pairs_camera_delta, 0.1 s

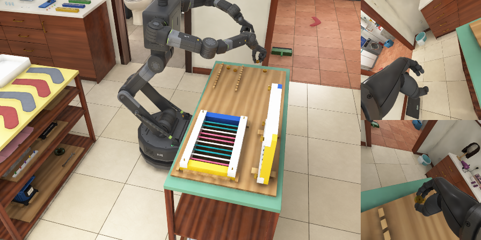R 514 -396 2203, 3 78 63, 91 -28 30, 19, tips 15 30 124, 24 64 126, 6 63 125, -10 41 58, -22 42 51. L 471 -593 2361, 2 78 62, -99 12 -12, 40, tips 15 -19 125, 23 -74 126, 6 -74 125, -10 -41 66, -22 -39 59. Base. Camera 1171, -3 -78 -63

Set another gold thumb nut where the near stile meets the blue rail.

R: position x=-17 y=-2 z=-33 rotation rx=-0.2 ry=-2.5 rz=-1.8 grip=-15 thumb thumb_x=+1 thumb_y=+7 thumb_z=-1 index index_x=-1 index_y=-4 index_z=-1 middle middle_x=+0 middle_y=-2 middle_z=-1 ring ring_x=-1 ring_y=+1 ring_z=+0 little little_x=+0 little_y=+0 little_z=+1 | L: position x=+18 y=+33 z=-39 rotation rx=+0.1 ry=-1.9 rz=-2.1 grip=+1 thumb thumb_x=+0 thumb_y=+0 thumb_z=+0 index index_x=+0 index_y=+0 index_z=+0 middle middle_x=+0 middle_y=+0 middle_z=+0 ring ring_x=+0 ring_y=+0 ring_z=+0 little little_x=+1 little_y=+0 little_z=+0
